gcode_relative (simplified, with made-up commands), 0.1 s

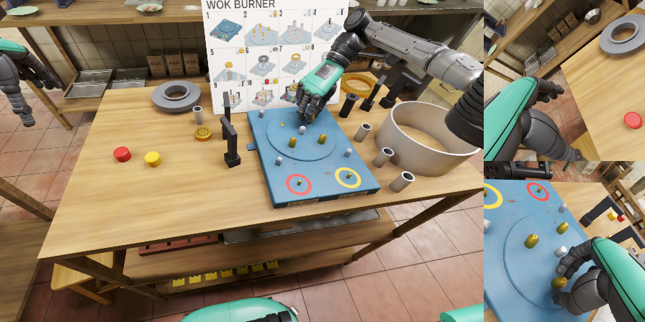R 565 -290 57, -1 0 -100, -47 88 1, 21, tips 15 29 124, 24 65 125, 6 65 125, -10 40 66, -21 39 60. L 542 298 178, 0 0 -100, -100 -1 0, 96, tips 15 12 123, 21 -106 124, 4 -106 125, -13 -107 122, -28 -104 102. Base. Head -10 42. Camera 148 -14 422, 61 -13 -78, -17 -99 3

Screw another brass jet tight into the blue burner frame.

T1 G91 G1 X-1.0 Y0.0 Z0.4 A-0.2 B0.0 C-2.9 S14.0
T1 M100 (thumb) 0.1 1.3 0.0
T1 M100 (index) 0.0 -1.4 0.0
T1 M100 (middle) 0.0 -1.4 0.0
